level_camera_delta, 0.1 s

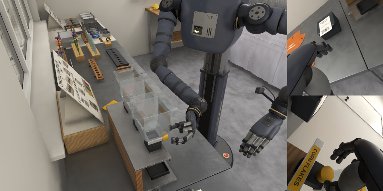R 78 624 639, -93 0 -36, 36 -1 -93, 45, tips 15 17 125, 24 76 125, 6 77 126, -10 41 63, -22 40 57. L 398 654 604, 0 100 0, 85 0 52, 96, tips 15 23 117, 22 -117 118, 4 -118 118, -12 -118 115, -28 -115 95. Base. Camera 819, -3 56 83, 100 5 0

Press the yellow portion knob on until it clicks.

R506494483500500500500t500499500i500500500m500500500r500500501l500500501 L500500500t500500500r500500500l500500500 B500500500
